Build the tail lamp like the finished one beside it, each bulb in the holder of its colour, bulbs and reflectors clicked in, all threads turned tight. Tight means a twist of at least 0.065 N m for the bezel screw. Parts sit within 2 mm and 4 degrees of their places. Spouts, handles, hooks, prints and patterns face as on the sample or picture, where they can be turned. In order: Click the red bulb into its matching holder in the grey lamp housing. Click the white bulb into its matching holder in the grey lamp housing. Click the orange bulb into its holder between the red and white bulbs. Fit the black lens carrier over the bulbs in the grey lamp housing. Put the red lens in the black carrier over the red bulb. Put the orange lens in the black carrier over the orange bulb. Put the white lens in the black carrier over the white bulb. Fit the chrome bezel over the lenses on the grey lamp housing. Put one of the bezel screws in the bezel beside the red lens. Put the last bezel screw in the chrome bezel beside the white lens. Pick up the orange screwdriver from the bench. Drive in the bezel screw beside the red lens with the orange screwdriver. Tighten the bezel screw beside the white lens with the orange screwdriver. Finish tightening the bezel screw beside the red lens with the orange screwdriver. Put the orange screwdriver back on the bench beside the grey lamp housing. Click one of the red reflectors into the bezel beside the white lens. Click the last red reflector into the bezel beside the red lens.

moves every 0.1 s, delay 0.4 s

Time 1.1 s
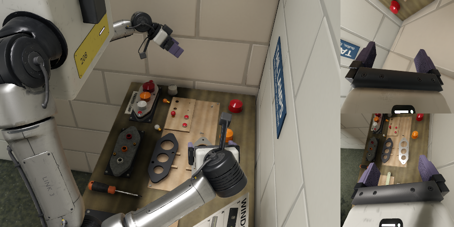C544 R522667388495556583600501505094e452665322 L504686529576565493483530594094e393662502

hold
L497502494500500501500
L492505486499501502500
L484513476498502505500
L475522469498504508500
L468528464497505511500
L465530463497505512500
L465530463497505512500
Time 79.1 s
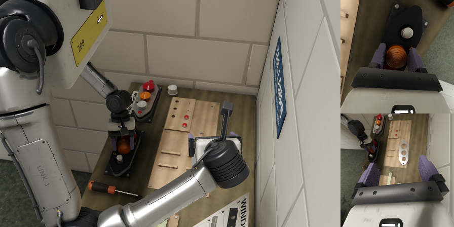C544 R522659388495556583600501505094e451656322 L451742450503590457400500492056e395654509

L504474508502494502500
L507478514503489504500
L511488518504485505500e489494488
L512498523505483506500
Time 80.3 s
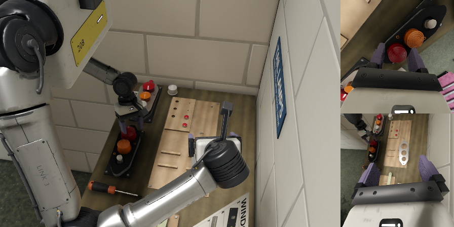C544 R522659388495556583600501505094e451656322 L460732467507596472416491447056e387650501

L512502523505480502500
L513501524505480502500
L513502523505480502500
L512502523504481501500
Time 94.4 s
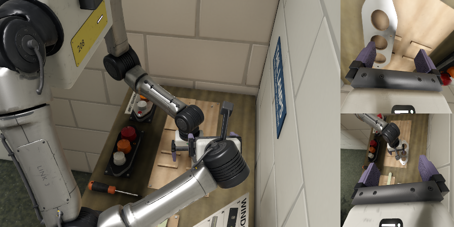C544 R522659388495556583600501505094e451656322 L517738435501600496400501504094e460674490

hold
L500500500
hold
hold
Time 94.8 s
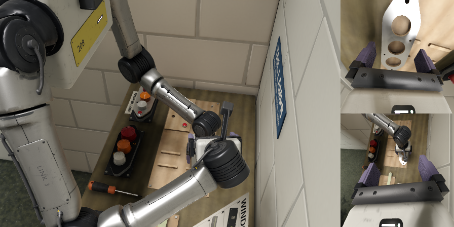C544 R522659388495556583600501505094e451656322 L525742435499600500400499508094e466673487

L500510500
L499519500
L499520500501500500500
L500514500
L501508500
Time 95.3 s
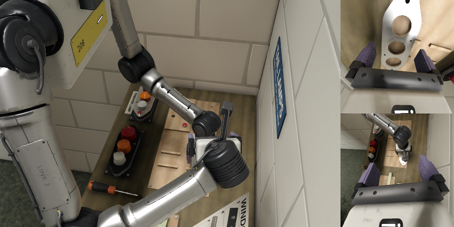C544 R522659388495556583600501505094e451656322 L525742435500600500400500508094e466673487

hold
hold
hold
L499500500500500500460
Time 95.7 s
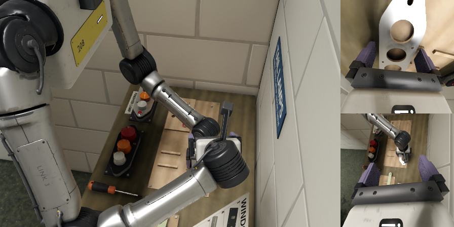C544 R522659388495556583600501505094e451656322 L525749435500600501400499508094e468673485

L499500500500500500460
L500500500500500500460
hold
L500500500500500500460
L500500500500500500460
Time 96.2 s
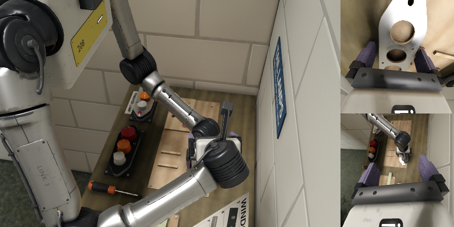C544 R522659388495556583600501505094e451656322 L525750435500600500400500508094e468673484

L500500500500500500490
L500500500500500500490
L500496500500500500490
L500489500
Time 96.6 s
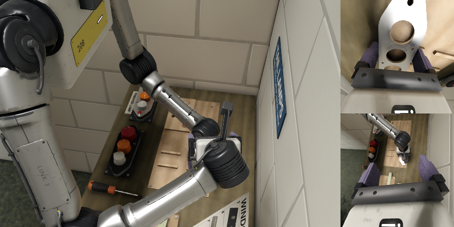C544 R522659388495556583600501505094e451656322 L525750435500600500400500508082e468673484

L501480500e493501504
L501474500
L500473500
L500478500
L501486500
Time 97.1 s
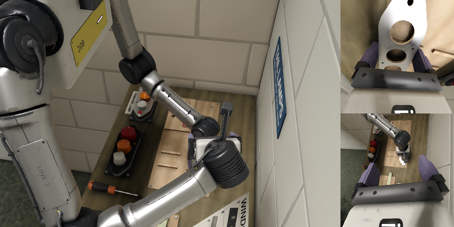C544 R522659388495556583600501505094e451656322 L525747435499600500400499508082e467673485

L501494500
hold
hold
hold
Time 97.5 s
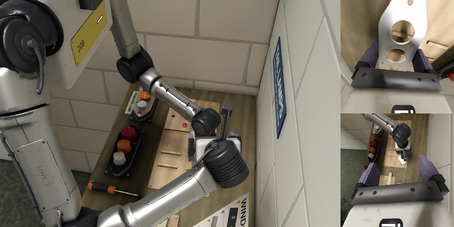C544 R522659388495556583600501505094e451656322 L525738435500600500400500508082e465673487

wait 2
L491497501
L479497504500501500500
L465497507
L456496510500502500500
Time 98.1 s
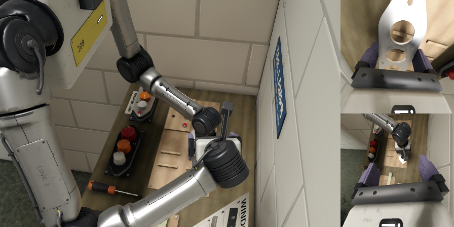C544 R522659388495556583600501505094e451656322 L525737435500600500400499508082e465673488

L450495511
L448495511500502500500
L447495511501502500500
L448495510501502500500e459493519
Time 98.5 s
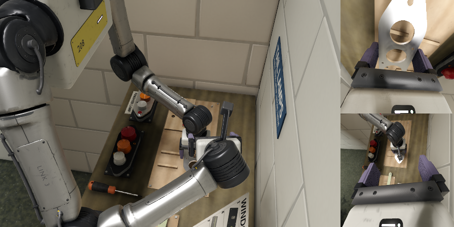C544 R522659388495556583600501505094e451656322 L513736438500600500400500510082e455674493

L448495511500502500500e460491519
L448495510500502500500e462489520
L448495511500502500500e464488520
L448495511500502501500e464486519
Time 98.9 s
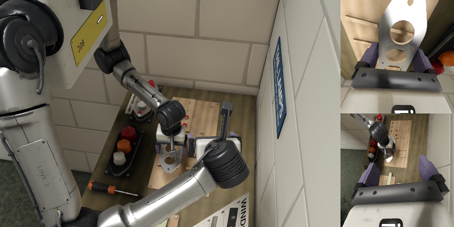C544 R522659388495556583600501505094e451656322 L494734441500600500401500512082e443673500

L448495511500502501500
L450495511501502500500
L458500508501502500500
L470505506
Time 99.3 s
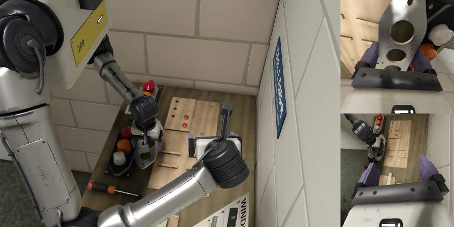C544 R522659388495556583600501505094e451657322 L469732446500600500401500515082e423667510

L485511503500501500500
L495512502
L500508500
L501502499
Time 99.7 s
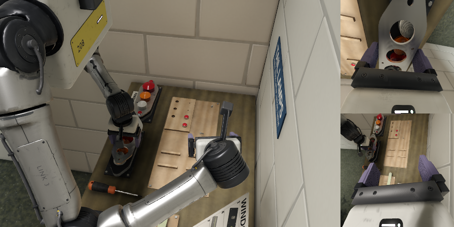C544 R522659388495556583600501505094e451656322 L452732449500600500402500518082e412662516

hold
hold
hold
L500500501
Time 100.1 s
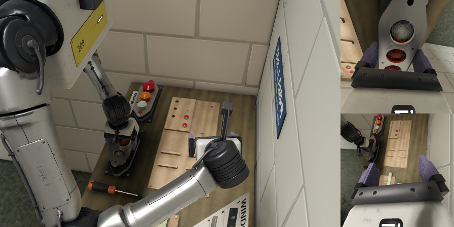C544 R522659388495556583600501505094e451656322 L451736450500600500402500518082e412662516

L500502501500500501500
L499504501
L500505501
L499505500500500500500
L500505500
L500505500
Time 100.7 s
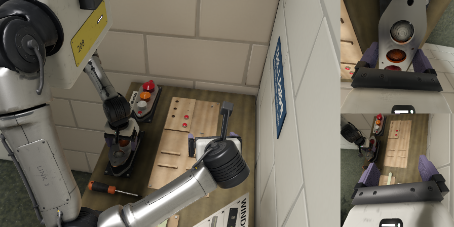C544 R522659388495556583600501505094e451656322 L451737450499600500402499518082e413662516

L500505500
L500505501
L500505500
L500504500500500500500
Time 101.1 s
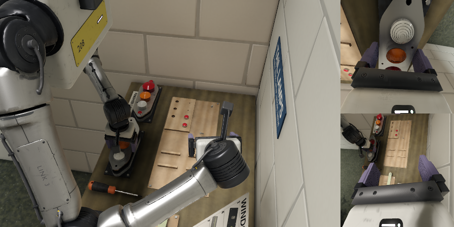C544 R522659388495556583600501505094e451656322 L451739450499600500402499518082e413662515

L500504500
L500505501
L500505500
L500504500
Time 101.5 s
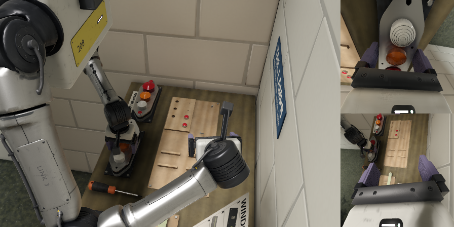C544 R522659388495556583600501505094e451656322 L451742450499600500402499518082e414663515

hold
hold
L500500500
hold
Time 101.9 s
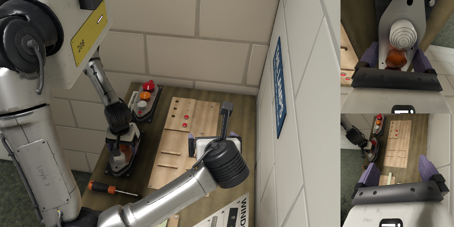C544 R522659388495556583600501505094e451656322 L450744450499600499402499518082e415663514

L500501500500500500511
hold
hold
hold
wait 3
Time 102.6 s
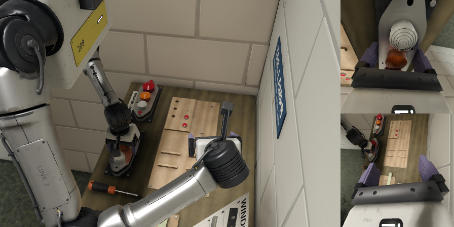C544 R522659388495556583600501505094e451656322 L451745450499600499402499518090e415663514

hold
L500489500500500500460
L501478501501500500460
L507468506503500499460
L517466513505501498500
L530478523510502497460
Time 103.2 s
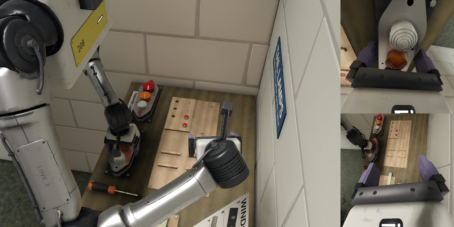C544 R522659388495556583600501505094e451656322 L451745450499600499402499518093e415663514

L542495531514502495460
L548505535516502494460
L548506536516502494460
L548505536516503495464e527507502
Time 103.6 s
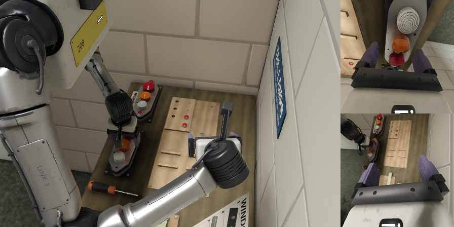C544 R522659388495556583600501505094e451656322 L455732453501600504402500519078e414662518

L548505536516503495500
L548505535516503495500
L547505535516502495500
L547505535516502495500
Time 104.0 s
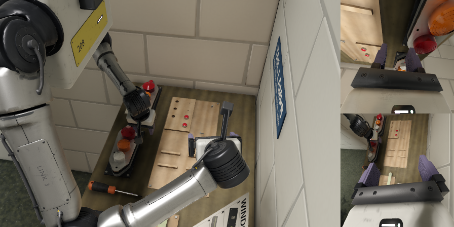C544 R522659388495556583600501505094e451656322 L474733468509596526403503522042e424665520

L547504535516502495500
L547504535516502495500
L547504534516502495500
L547504534516502495500
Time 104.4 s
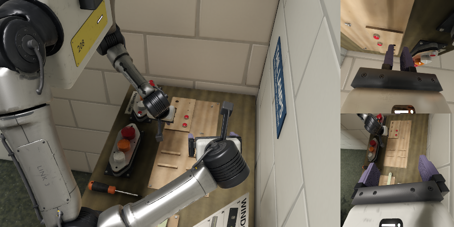C544 R522659388495556583600501505094e451656322 L495736484517586549404504527019e439667521

L547503534516502496500
L546503534516502496500
L546503534516502496500
L544503532515502496500
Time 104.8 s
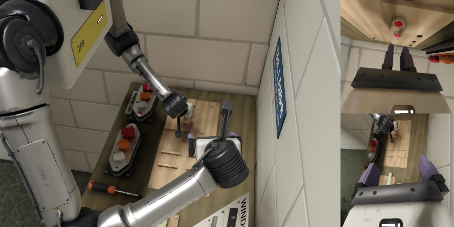C544 R522659388495556583600501505094e451656322 L512737497523573564405503530019e449668521

L540504528514502496500
L529507520510501497500
L516510511505500499500
L505508503502500500500
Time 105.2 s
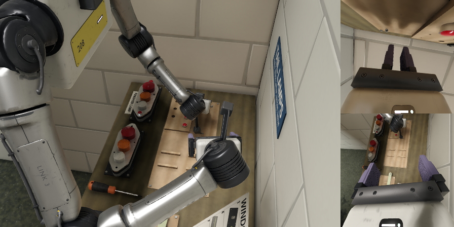C544 R522659388495556583600501505094e451656322 L533739513529553580406501533019e467667517

L501503500
hold
hold
hold
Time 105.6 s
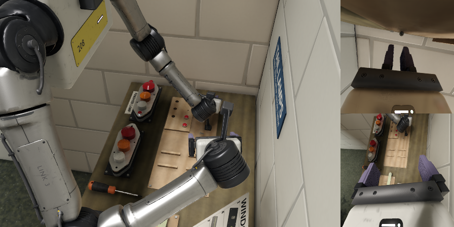C544 R522659388495556583600501505094e451656322 L542742519531544585406500534019e475667511

L499508500
L499514500
L499515499
L500510500
L500506501
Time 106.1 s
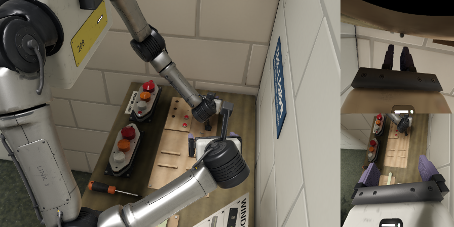C544 R522659388495556583600501505094e451656322 L542742519531544584406500534019e475667511

hold
L500500500
hold
L500500500500500500481
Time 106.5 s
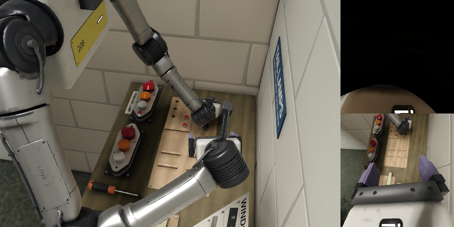C544 R522659388495556583600501505094e451656322 L541747519531544585406500534019e477668506

hold
L500500500
hold
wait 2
L500498500
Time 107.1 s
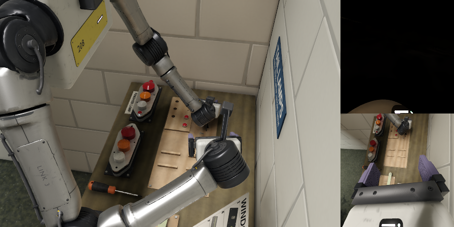C544 R522659388495556583600501505094e451656322 L541748519531544584406500534019e478668506

L500491500
L498484499500500501500
L491484494498501506500
L483490487496503511500
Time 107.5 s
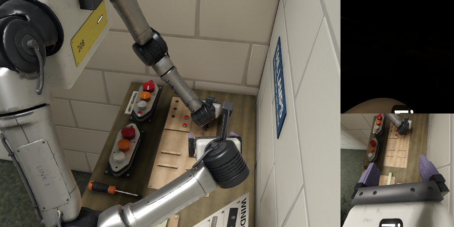C544 R522659388495556583600501505094e451656322 L541748519531544584406500534007e478668506

L476495483495505515500
L474498481495506517500
L473499480494506518500
L473500479494506518500
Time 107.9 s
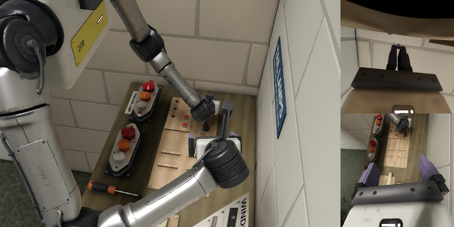C544 R522659388495556583600501505094e451656322 L538742516529549582407494536007e472667513

L473499479493507517500
L473499480493507516500
L473499480493508516500
L472499479493508516500
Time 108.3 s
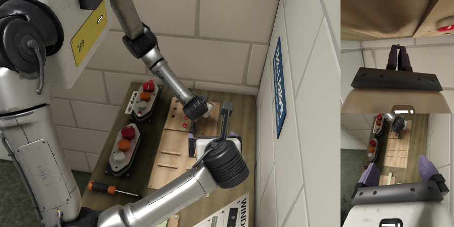C544 R522659388495556583600501505094e451656322 L529741509523560576413477544007e467667517

L473499479492509516500
L473499479492509516500
L473499480491510515500
L473499479491510514500
